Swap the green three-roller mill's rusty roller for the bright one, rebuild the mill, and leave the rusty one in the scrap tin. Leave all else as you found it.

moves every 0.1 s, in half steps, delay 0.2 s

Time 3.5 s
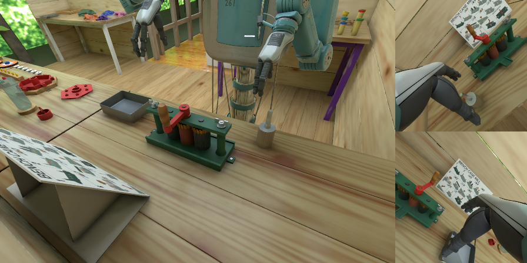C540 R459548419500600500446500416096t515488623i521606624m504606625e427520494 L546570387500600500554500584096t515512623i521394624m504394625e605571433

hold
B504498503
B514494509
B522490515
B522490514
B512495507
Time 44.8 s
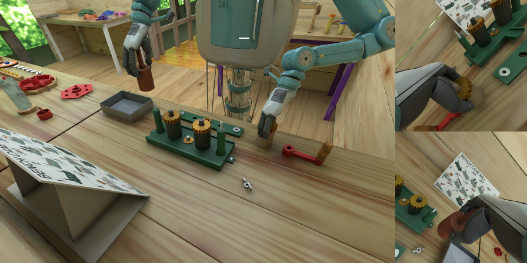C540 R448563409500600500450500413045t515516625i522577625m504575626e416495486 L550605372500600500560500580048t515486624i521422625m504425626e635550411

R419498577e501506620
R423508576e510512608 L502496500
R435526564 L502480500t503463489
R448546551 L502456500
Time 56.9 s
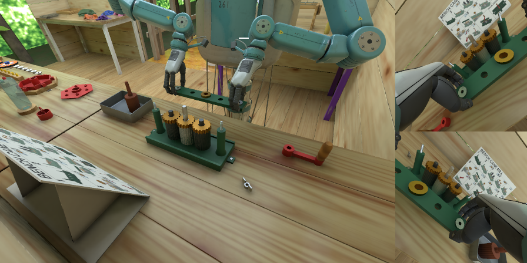C540 R474585420500600500450500413042t515517624i521574625m504575625e424515471 L527585389500600500551500586042t515481624i520425625m504424625e611552396

R470444447e494458499 L470444447e463476468
R462462431e500468494 L460462430e464478472
R454480419e505480489 L454480419e463480476
R451492414e508488483 L451492416e464480479
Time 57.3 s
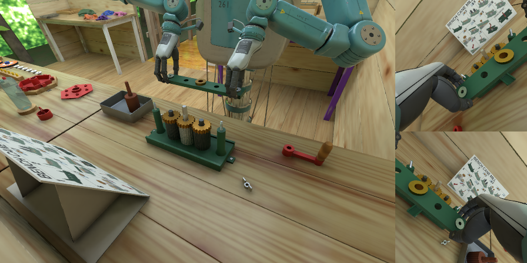C540 R469571411500600500450500413042t515517624i521574625m504575625e422504471 L522571380500600501551499586042t515482624i520425625m504424625e604547389

R455498423e511494480 L457500423e467484484
R464502437e511498482 L466502438498498501500e472488489
R479510462e510506486 L479510462e483496496
R488516481e506512491 L488516481e494500500
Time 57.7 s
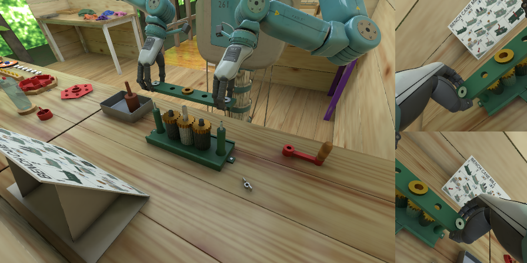C540 R460571394500600501450501413042t515517624i521574625m504575625e423501468 L513571364501600501550499586042t515481624i520425625m504424625e596543385

R495514495e503510497 L496512493
Re500500500
hold
hold
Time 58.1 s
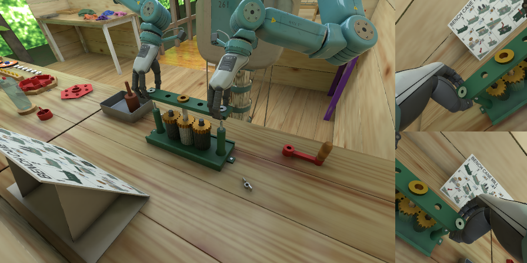C540 R457574390500600500450500413042t515517624i521574625m504575625e424503466 L510574359500600500550500587042t515481624i520425625m504424625e594543384

R502506500 L503508503
R500518500500498500500 L503518505500498500500
R500524502 L501524502t502467490i500522494
R500524502 L500524502
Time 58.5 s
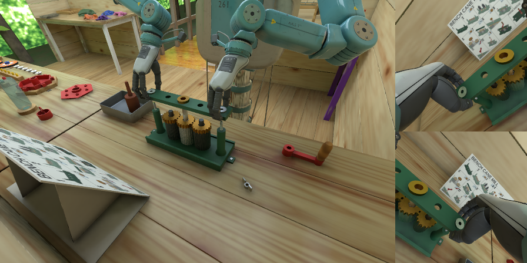C540 R457574390500600500450500413042t515517624i521574625m504575625e425503466 L510574360500600500550500587042t515481624i520425625m504424625e594543385

R500524502 L501526502
R501526502 L502524500
R500524500 L500524500
R500524500t502533490i500478494m501488497 L500524502
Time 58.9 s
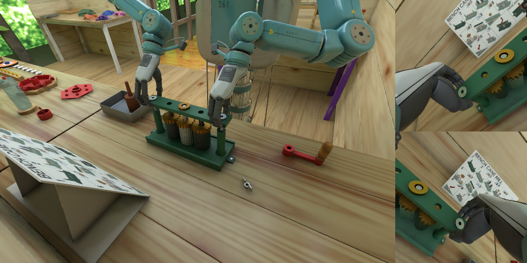C540 R457581390500600500451500413042t515517624i521574625m504575625e425507466 L511580360500600500549500587042t515481624i521425625m504424625e595546386

R500522500 L501524502
R501520502 L502520500
R501512502 L502512500
hold
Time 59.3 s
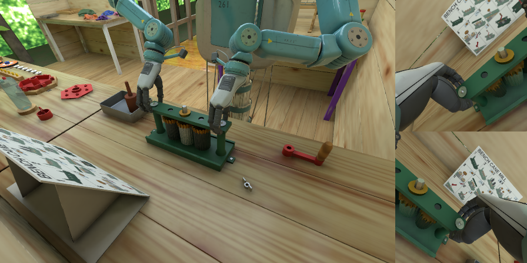C540 R457587390500600500451500413042t515518624i522574625m504575625e426511465 L511587360500600500549500587042t515481624i521425625m504424625e595548388

hold
R502504500t501525494i499483496m500491497 L500504502t502475494i500517496m500509497
Rt500509499i500494499m500497499e501494496 Lt500491499i500506499m500503499
Rt500499500i500501500m500501500 Lt500501500i500499500m500499500
Rt500499500i500501500m500501500 L500504500t500501500i500499500m500499500
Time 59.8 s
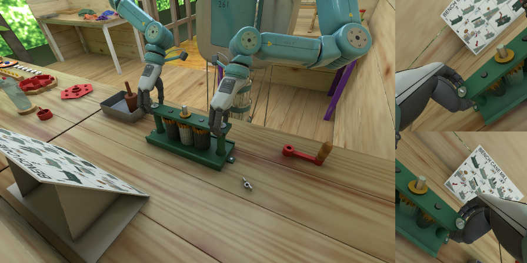C540 R457588390500600500451500413042t515517624i522574625m504575625e427512465 L511588360500600500549500587042t515482624i521425625m504424625e596548389

Rt500499500i500502500m500502500 Lt500502500i500498500m500498500
R500500502t500498500i500502500m500502500 L502498500t500502500i500498500m500498500
R500482500t500494500i500505500m500506500 L502480500t500506500i500495500m500494500
R498462501t500495500i500507500 L500458498i500494500
